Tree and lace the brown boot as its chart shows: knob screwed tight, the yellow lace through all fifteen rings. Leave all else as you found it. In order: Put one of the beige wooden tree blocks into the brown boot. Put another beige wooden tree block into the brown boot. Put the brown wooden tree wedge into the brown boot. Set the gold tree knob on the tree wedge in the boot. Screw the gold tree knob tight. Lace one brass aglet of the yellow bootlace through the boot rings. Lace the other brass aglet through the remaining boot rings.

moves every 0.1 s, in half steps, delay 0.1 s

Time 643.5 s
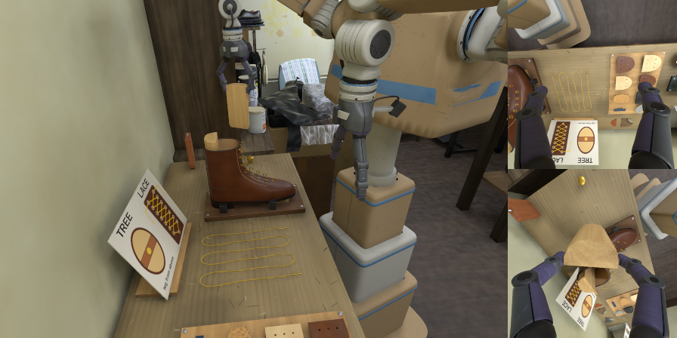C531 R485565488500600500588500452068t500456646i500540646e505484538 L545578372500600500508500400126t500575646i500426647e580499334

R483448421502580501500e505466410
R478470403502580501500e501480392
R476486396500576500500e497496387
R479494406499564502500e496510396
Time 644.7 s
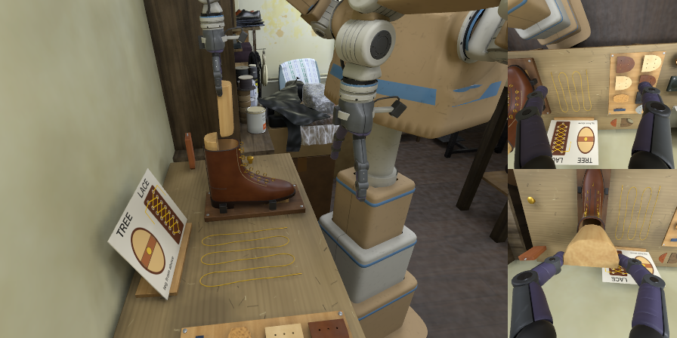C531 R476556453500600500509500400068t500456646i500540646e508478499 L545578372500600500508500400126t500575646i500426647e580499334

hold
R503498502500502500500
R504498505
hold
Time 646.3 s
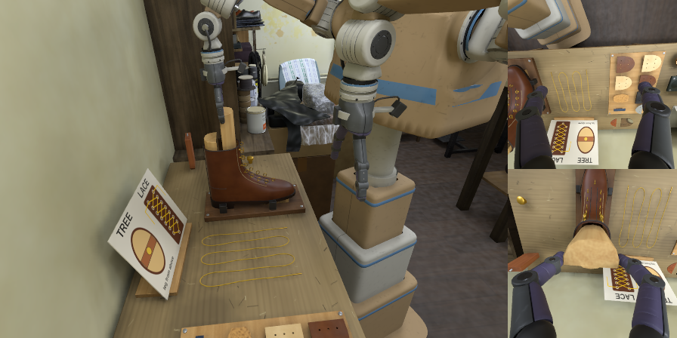C531 R475578454504600501511500401068t500456646i500540646e500490500 L545578372500600500508500400126t500575646i500426647e580499334

R508568503
R508560503
R509546501498500499500
R506530502500500497500
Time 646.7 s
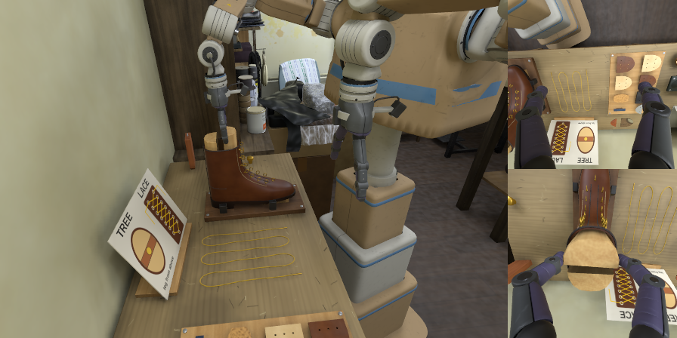C531 R477593454506600501511500401068t500456646i500540646e497498499 L545578372500600500508500400126t500575646i500426647e580499334

R503512502
hold
hold
R503500502
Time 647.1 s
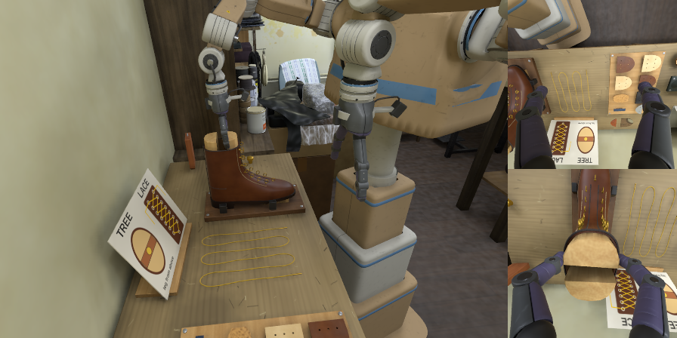C531 R477596454507600501511500401068t500456646i500540646e496501498 L545578371500600500508500400126t500575646i500426647e580499334

Rt500522497i500468493
Rt500507500i500489499
Rt500499500i500501500
Rt500497500i500503500
Rt500495500i500504500
Rt500483500i500517500
Rt500487500i500518500
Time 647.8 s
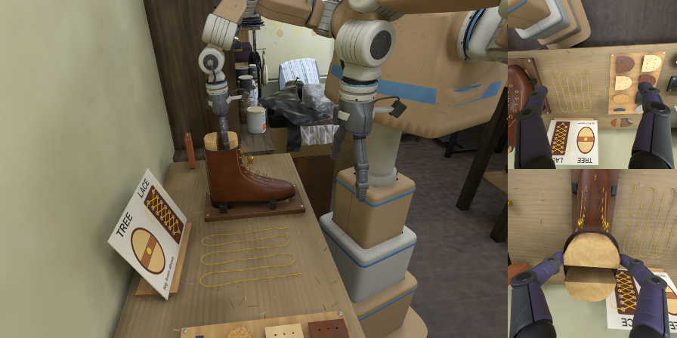C531 R477596454507600501511500401075t500453646i500544647e496501498 L545578371500600500508500400126t500575646i500426647e580499334

Rt500492500i500512500
hold
Rt500501500i500499500
hold
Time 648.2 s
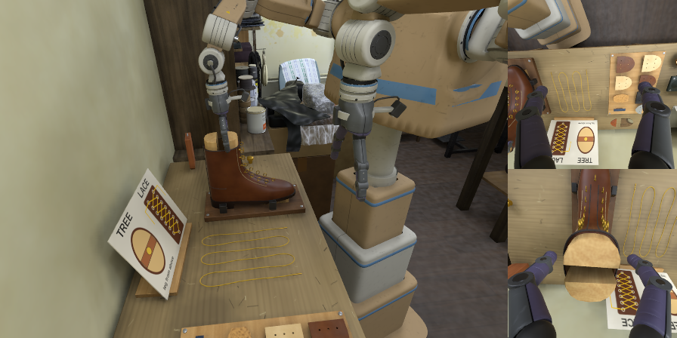C531 R477596454507600500511500401102t500440646i500559647e496501498 L545578372500600500508500400126t500575646i500426647e580499334

hold
R503496502500500503500
R503482502499500512500
R505462504498500523500
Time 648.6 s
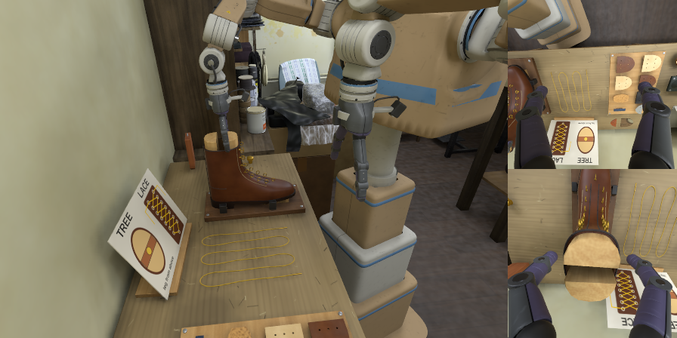C531 R477596454505600501511500401101t500441646i500558647e496501498 L545578371500600500508500400126t500575646i500426647e580499334

R502438511497500532500
R494418523495500534500e519438538
R475408546496498522500
R456414572499498509500
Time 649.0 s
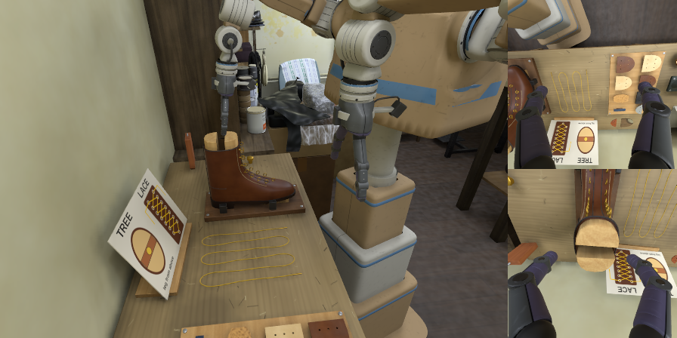C531 R475582457483598498512500401101t500441646i500558647e498491506 L545578371500600500508500400126t500575646i500426647e580499334

R438444596
R431476610
R429496612
R428498613
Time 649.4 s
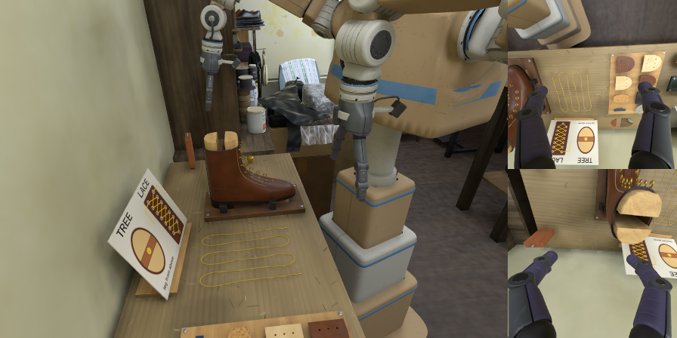C531 R461572478481598497512499401101t500441646i500558647e501486523 L545578372500600500508500400126t500575646i500426647e580499334

R428498613502498501500e497528552
R429498612e494534540
R429510612e491536526
R432526609502500501500e486544512
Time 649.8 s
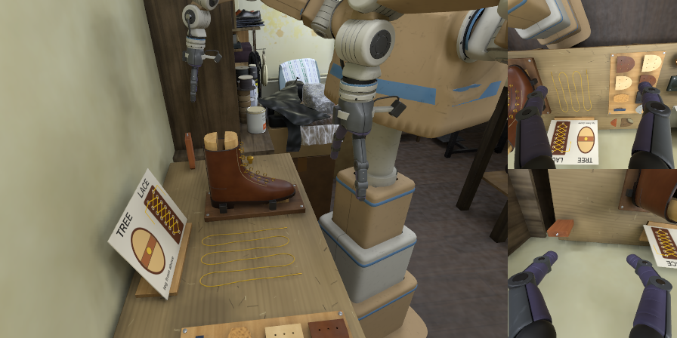C531 R445572503482598496513499401100t500441646i500558647e501492537 L545578372500600500508500400126t500575646i500426647e580499334

R438554596e478562504
R450582577e474576496
R465604556500498503500e476584492
R478618538e479588488
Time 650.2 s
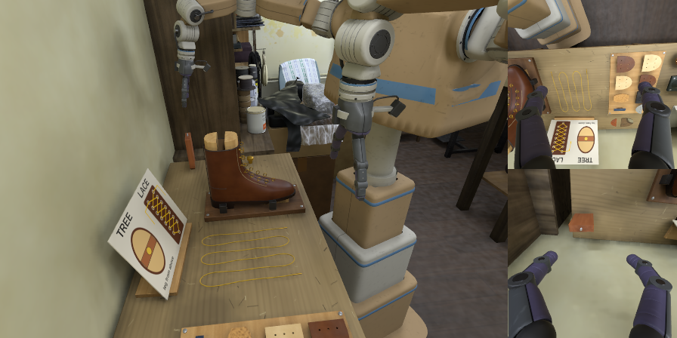C531 R432587523482598496514499401100t500441646i500558647e497504539 L545578372500600500508500400126t500575646i500426647e580499334

R486606522
R493588513
R498564506
R500536500
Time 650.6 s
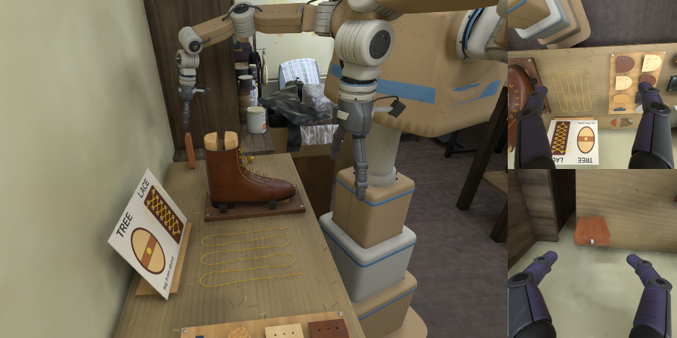C531 R429609528482598496514499401100t500441646i500558647e494520537 L545578372500600500508500400126t500575646i500426647e580499333

R503516500502500501500
hold
hold
hold
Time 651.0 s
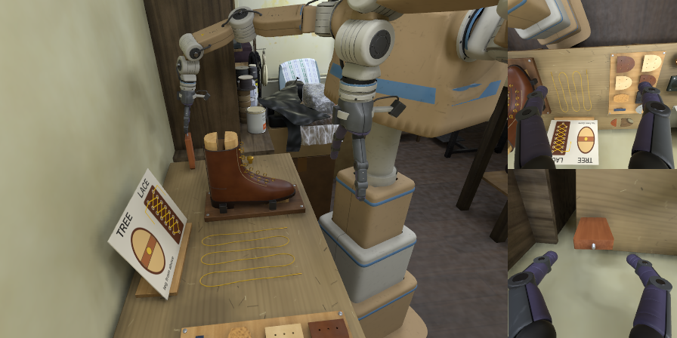C531 R428613529482598497514500401100t500441646i500558647e493524535 L545578372500600500508500400126t500575646i500426647e580499333

hold
hold
R506494495
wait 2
R507498497
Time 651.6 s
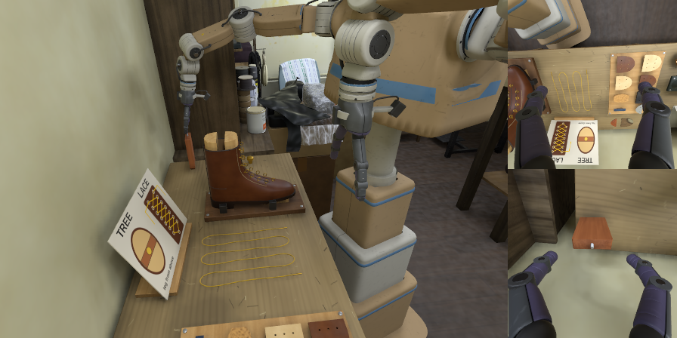C531 R428612528482598497515500401100t500441646i500558647e493523535 L545578372500600500508500400126t500575646i500426647e580499334

R502516497499498502500t500504500i500496500
R497536498499496502500
R498548499502496501500t500504500i500496500
R501550498t500499500i500499500
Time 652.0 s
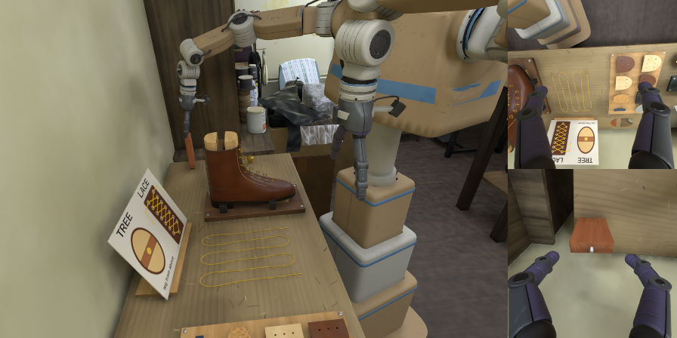C531 R427618528481598496516499401094t500444646i500555647e493527533 L545578372500600500508500400126t500575646i500426647e580499334

R504538498t500506501i500489501
R506526499t500501500i500498500
R506512499t500508500i500487500
Rt500499499i500504499
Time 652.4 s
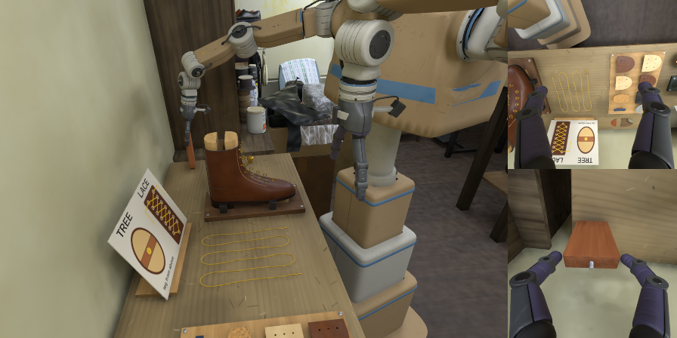C531 R427627528481598497517500401085t500448647i500550647e493535527 L545578372500600500508500400126t500575646i500426647e580499334

hold
hold
hold
Ri500501500
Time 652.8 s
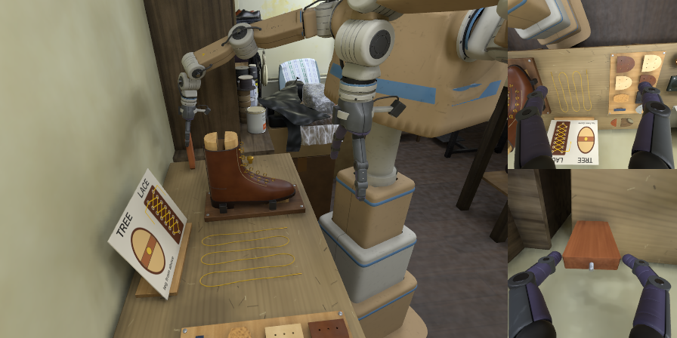C531 R427627528481598497517500401089t500447646i500553646e493536526 L545578372500600500508500400126t500575646i500426647e580499334

hold
R509494501
hold
hold
hold
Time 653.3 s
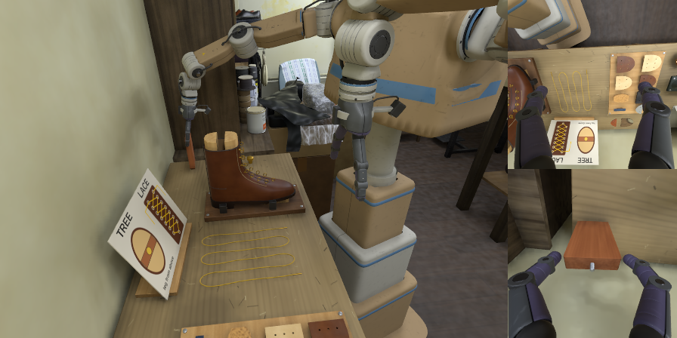C531 R427627528481598497517500401089t500447646i500553646e493535527 L545578372500600500508500400126t500575646i500426647e580499334

R507496497t500505500i500495500
hold
Ri500495500
Rt500502500i500495500
Ri500495500
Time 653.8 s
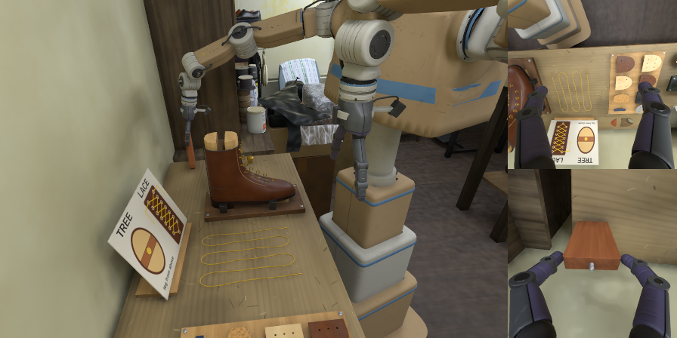C531 R427627528481598497517500401081t500451646i500549646e493536527 L545578372500600500508500400126t500575646i500426647e580499334

Rt500497500i500495500
Ri500495500
Ri500495500
Ri500495500
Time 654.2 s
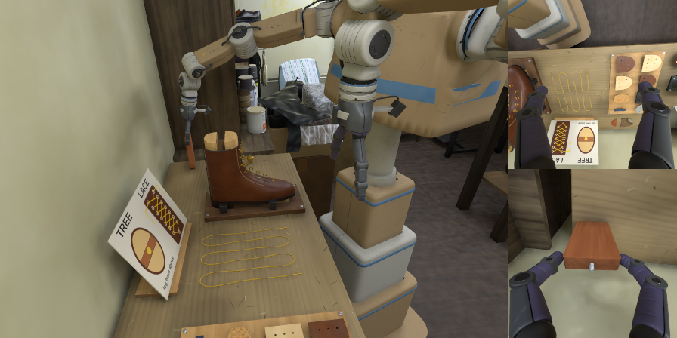C531 R427627528481598497517500401077t500450646i500544646e493536527 L545578372500600500508500400126t500575646i500426647e580499334

Ri500495500
Rt500507501i500494500
Rt500518500i500480497
Rt500530496i500464490
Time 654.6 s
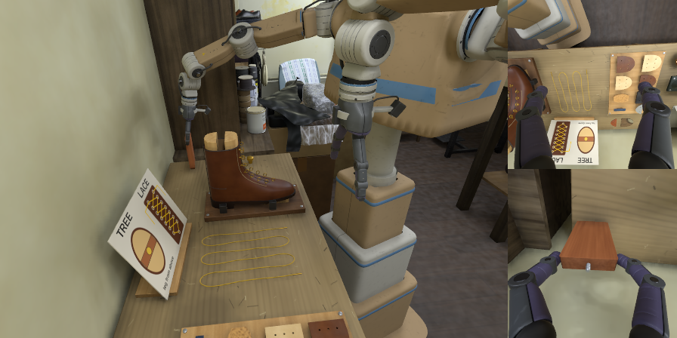C531 R427627528481598497517500401073t500450646i500539646e493536527 L545578372500600500508500400126t500575646i500426647e580499334

Rt500536492i500453482
Rt500534492
Rt500536491i500450479
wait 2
R507474500i500451481
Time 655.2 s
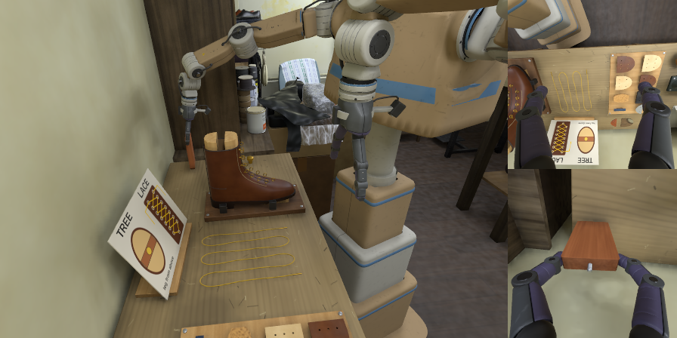C531 R427627528481598497517500401067t500455646i500539646e493536527 L545578372500600500508500400126t500575646i500426647e580499334

R508452499
R515428489
R523406475
R532394459
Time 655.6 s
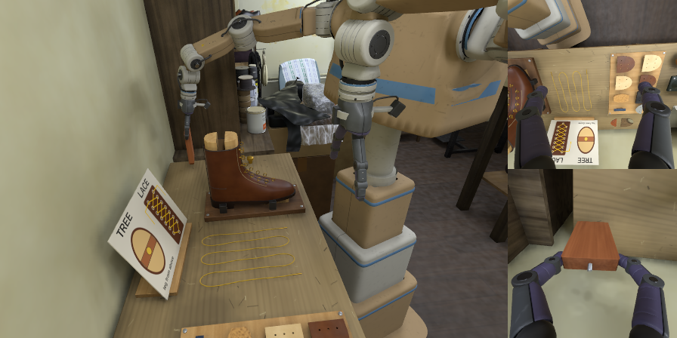C531 R427619527481598497517500401067t500455646i500539646e493528533 L545578372500600500508500400126t500575646i500426647e580499333

R540388445e509428521
R543388440e508432506
R543388440500500497500e506440492
R542388442e508440486
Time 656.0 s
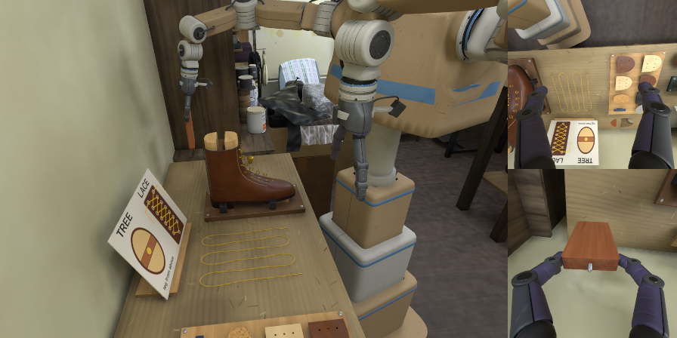C531 R434595516480598497517500401067t500455646i500539646e496512540 L545578372500600500508500400126t500575646i500426647e580499333

R543390440e510430475
R545390434e512422462
R549398429e515422454
R554412418500502497500e519426447
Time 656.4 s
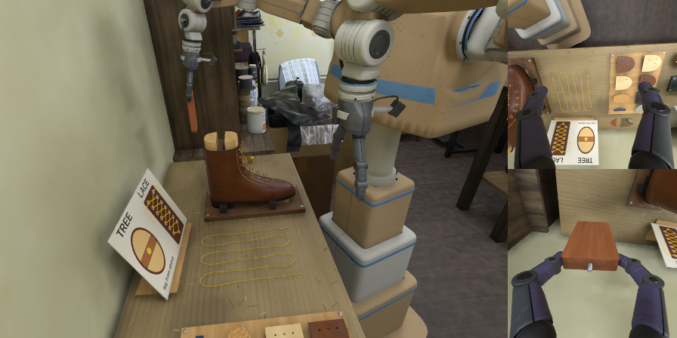C531 R443572503480598497517500401067t500456646i500539646e499497538 L545578372500600500508500400126t500575646i500426647e580499334

R561428408500504497500e520432438
R566452402501506498500e517448431
R570468393500506500500e516458426
R571484391498506499500e513470423
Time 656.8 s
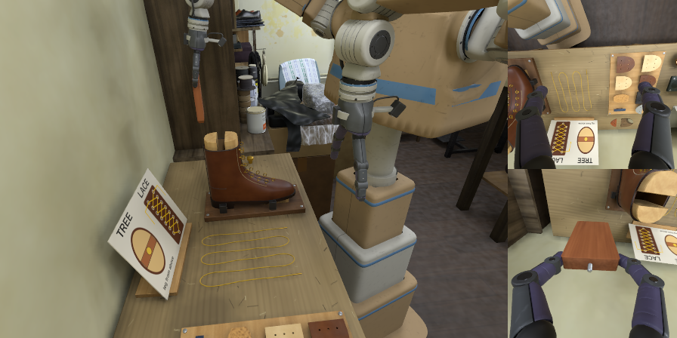C531 R455557484480598497514500401067t500456646i500539646e503482527 L545578372500600500508500400126t500575646i500426647e580499334

R570492395498506499500e510482421
R563498410498504499500
R550500430500504497500
R534498453
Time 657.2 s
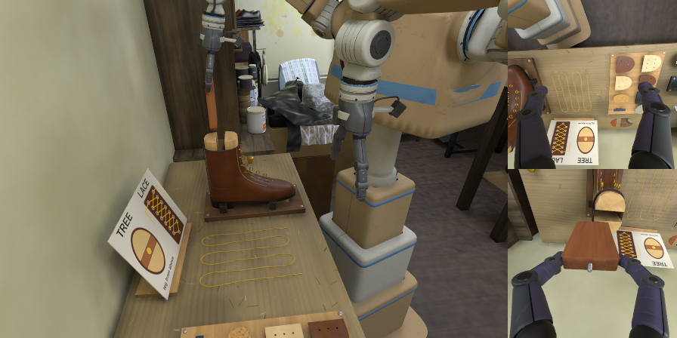C531 R469555461480598498510500401067t500456646i500539646e506478511 L545578371500600500508500400126t500575646i500426647e580499334

R521496471e509494470
R511496488
hold
hold
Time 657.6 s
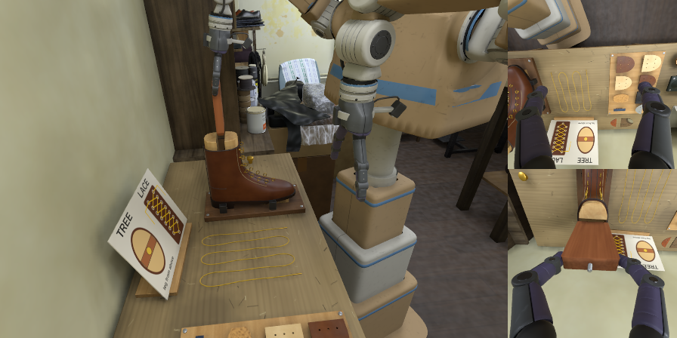C531 R473556454481598499509500400067t500456646i500539646e508476505 L545578371500600500508500400126t500575646i500426647e580499334

hold
hold
hold
R499498504
hold
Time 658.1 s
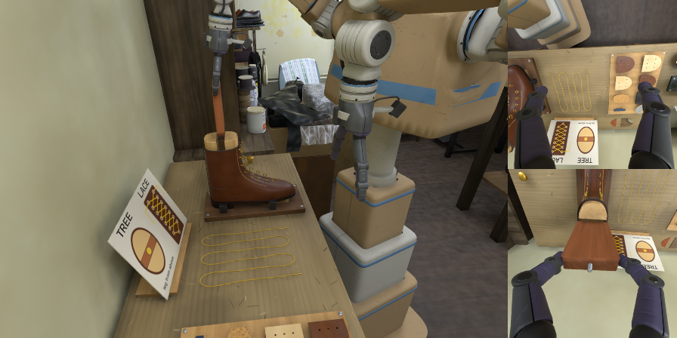C531 R473556454481598498509500400067t500456646i500539646e508476505 L545578371500600500508500400126t500575646i500426647e580499334

R500498503
hold
hold
R503498502
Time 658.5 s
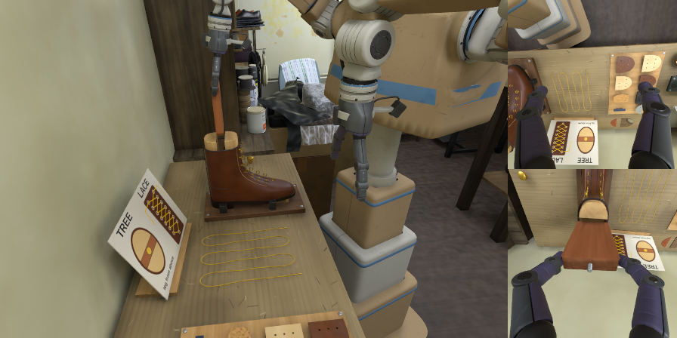C531 R473556454481598498509500400067t500456646i500539646e507477505 L545578372500600500508500400126t500575646i500426647e580499334

R506508499502502501500
R507522497503504502500
R507532497
R503538500
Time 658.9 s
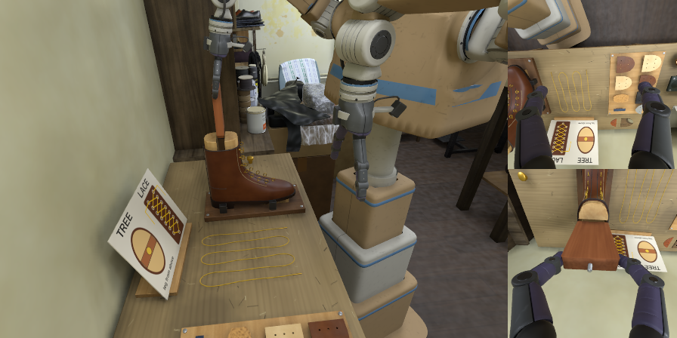C531 R473559454481598500508501400067t500456646i500539646e507478504 L545578372500600500508500400126t500575646i500426647e580499334

R500552503
R500564503
R500570503
R500570503e481538489
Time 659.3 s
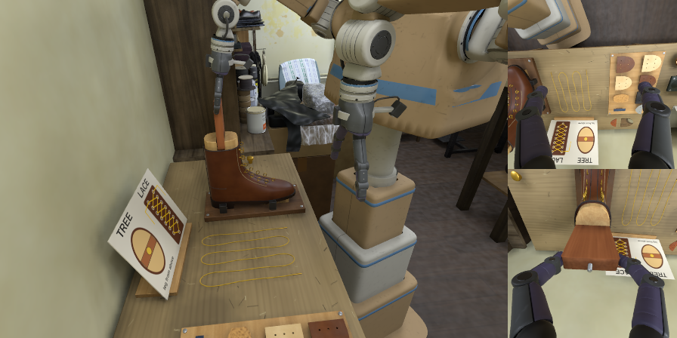C531 R473570453480598500507502400067t500456646i500539646e503484503 L545578371500600500508500400126t500575646i500426647e580499334

R502570501e483538486
R503566502
R503558502
R502546501
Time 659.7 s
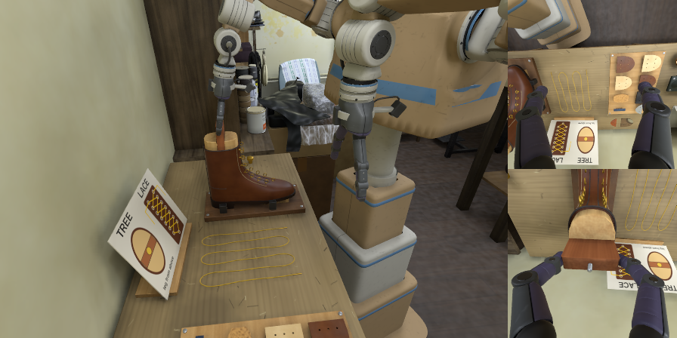C531 R473586453480598500507502400067t500456646i500539646e499493500 L545578371500600500508500400126t500575646i500426647e580499334

R502534501
R502524501
R503512502
hold
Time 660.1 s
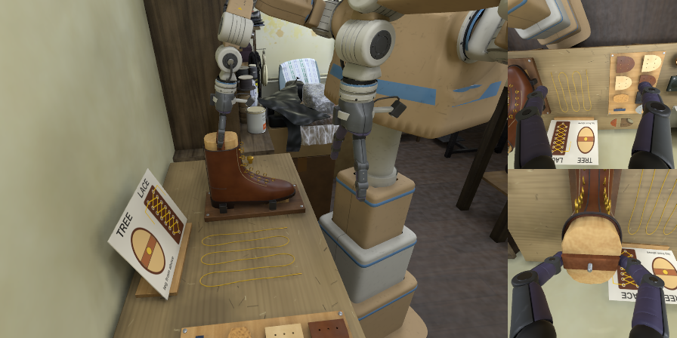C531 R472595453480598500507502400067t500456646i500539646e497499499 L545578371500600500508500400126t500575646i500426647e580499334

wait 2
Rt500518498i500473494
R502498501t500499500i500499500
Rt500498500i500502500
Rt500496500i500504500
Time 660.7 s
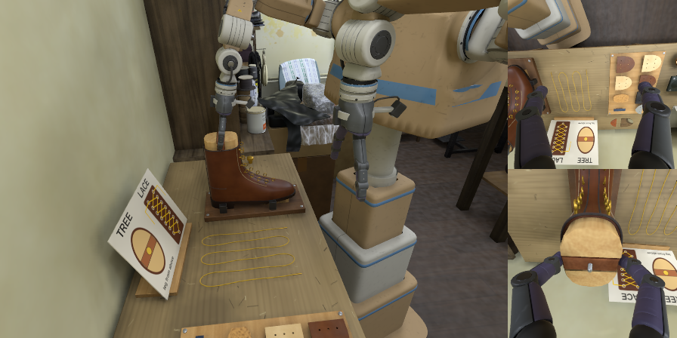C531 R472596453480598500507501400070t500454646i500540647e496499499 L545578371500600500508500400126t500575646i500426647e580499334

Rt500491500i500512500
Rt500484500i500520500
Rt500490500i500516500
Rt500496500i500508500
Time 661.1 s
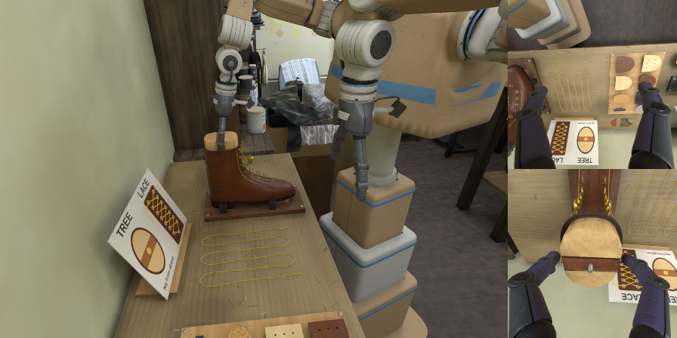C531 R472596453480598500507501400096t500442646i500555647e496499499 L545578371500600500508500400126t500575646i500426647e580499334

hold
Ri500499500
hold
hold
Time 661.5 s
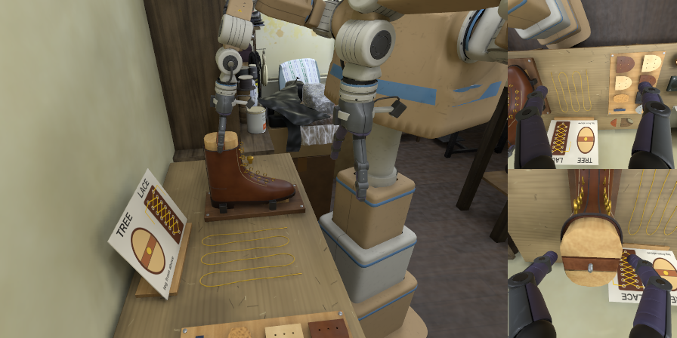C531 R472596453480598500507501400101t500441646i500559647e496499499 L545578371500600500508500400126t500575646i500426647e580499334

R500486503500500493500
R500464503500500483500
R503436510500492476500
R505410523501476474500
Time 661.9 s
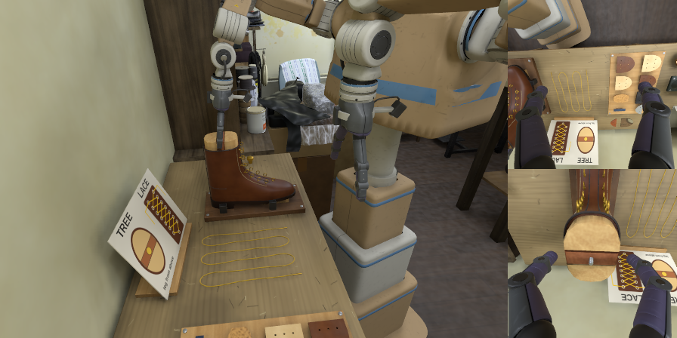C531 R472591454488599500508501400101t500441646i500558647e497498500 L545578371500600500508500400126t500575646i500426647e580499334

R513404551501458481500e521438540
R524418586501438491500e517446576
R533446612502430497500e512466603
R532476627503430500500
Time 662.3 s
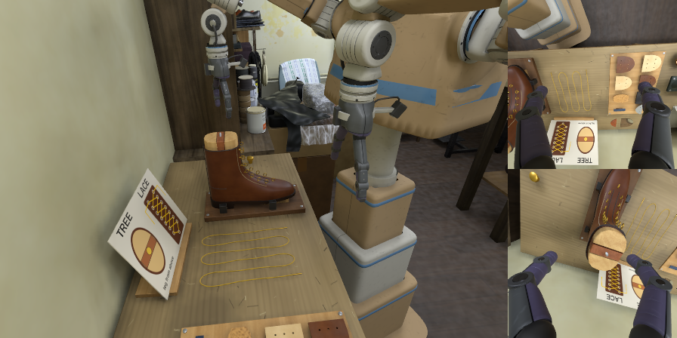C531 R476573467499600499543500410101t500441646i500558647e500486512 L545578371500600501508501400126t500575646i500426647e580499334

R532494637503430500500
R534500635503430500500
R536504634503428500500
R538510636503424500500
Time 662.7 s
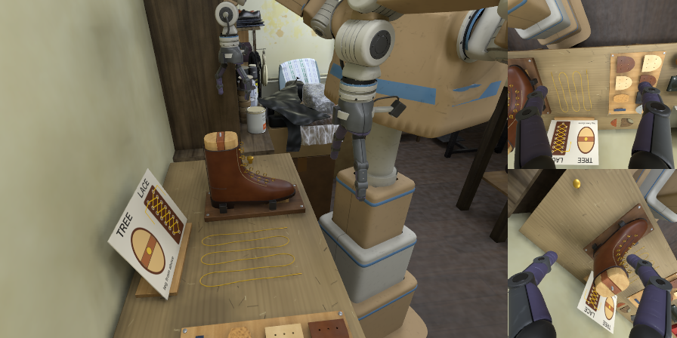C531 R483572495499600499583500444101t500441646i500558647e506484539 L545578372500600500508500400126t500575646i500426647e580499334

R535530626503420500500e544544603
R531562608503414500500e532574589
R524592584503414500500e515592565
R515614555504418501500e500590537
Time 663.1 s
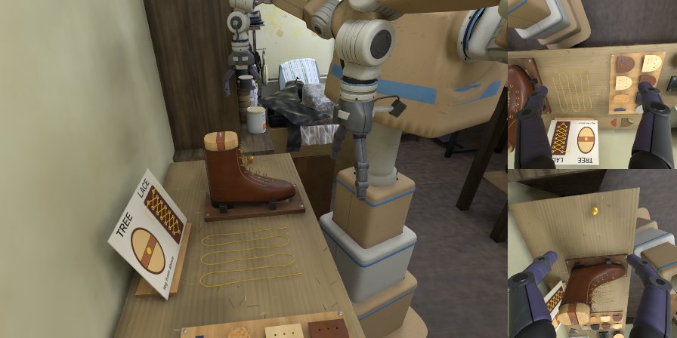C531 R489582520500600498600500502101t500441646i500558647e515496564 L545578372500600500508500400126t500575646i500426647e580499334

R510628534503424502500e493584517
R509634521503428502500e487576505
R509632519500430503500e485566494
R509634519500430503500e485562489 Le499500502
